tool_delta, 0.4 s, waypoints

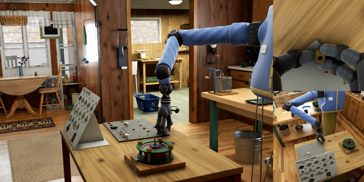R 150 544 1715, -5 100 -8, -53 -9 -84, 5, tips 0 -16 158, 15 13 161, -15 9 160. Base. Camera 1396, 0 17 99, 100 3 0

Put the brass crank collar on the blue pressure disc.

R501503488500500500495t500503499i500497498m500498499 B500500500
